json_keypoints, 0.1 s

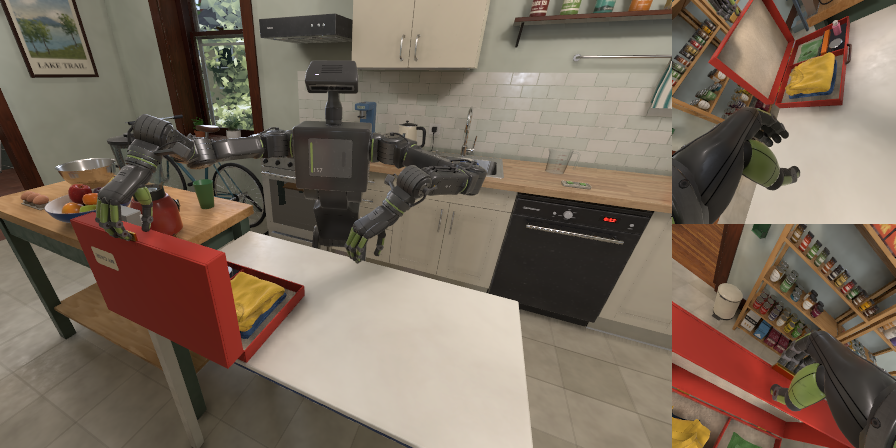R 685 -332 1156, 5 -1 -100, 96 -27 5, 28, tips 15 25 124, 21 68 125, 4 69 125, -12 69 121, -28 71 109. L 508 168 1041, 0 -1 -100, -38 92 -1, 46, tips 15 -16 125, 21 -77 125, 4 -78 125, -12 -78 122, -27 -79 110. Base. Camera 1192 192 1469, -88 -14 -45, -16 99 1
{"right": {"points": [679.5, -331.5, 1276.3, 661.8, -325.7, 1155.3, 708.4, -338.9, 1157.6], "thumb": [15.1, 25.0, 124.0], "index": [20.8, 68.5, 125.5], "middle": [4.0, 68.5, 125.2], "ring": [-12.4, 69.0, 121.5], "little": [-28.0, 71.0, 109.1]}, "left": {"points": [507.4, 168.3, 1160.8, 495.0, 198.0, 1040.6, 520.2, 137.0, 1041.0], "thumb": [14.7, -16.3, 124.5], "index": [20.7, -77.1, 125.3], "middle": [3.9, -77.6, 125.4], "ring": [-12.4, -78.0, 121.8], "little": [-27.2, -79.2, 109.5]}, "base": [0.0, 0.0, 0.000]}

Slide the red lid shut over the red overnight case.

{"right": {"points": [664.5, -327.6, 1276.2, 649.1, -321.7, 1155.0, 695.5, -334.9, 1158.0], "thumb": [15.2, 24.8, 124.0], "index": [20.8, 68.1, 125.4], "middle": [4.0, 68.2, 125.1], "little": [-27.9, 71.1, 109.2]}, "left": {"points": [507.3, 168.7, 1160.6, 495.0, 198.5, 1040.4, 520.5, 137.1, 1040.9], "thumb": [14.7, -16.4, 124.5], "index": [20.6, -77.2, 125.3], "middle": [3.9, -78.2, 125.3], "ring": [-12.4, -78.2, 121.8], "little": [-27.1, -79.4, 109.5]}}
